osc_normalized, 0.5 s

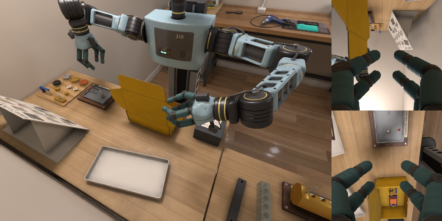R 357 -296 265, 0 0 -100, -99 10 0, 41, tips 19 -29 131, 19 29 131, -19 29 131, -19 -28 131. L 524 151 300, 0 -93 -38, 100 -1 1, 19, tips 19 18 131, 19 -17 131, -19 -18 131, -19 18 131. Base. Camera 817 271 647, -60 -28 -74, -39 92 -3

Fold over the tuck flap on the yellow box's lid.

[-0.001, 0.006, 0.001, -0.001, -0.004, 0.000, 0.26, 0.000, 0.000, 0.000, 0.000, 0.000, 0.000, 0.000, 0.000, 0.000, 0.000, 0.000, 0.000, -0.002, 0.005, -0.001, 0.000, 0.000, 0.000, 0.65, 0.000, 0.000, 0.000, 0.000, 0.000, 0.000, 0.000, 0.000, 0.000, 0.000, 0.000, 0.000, -0.553, 0.111, -0.074]
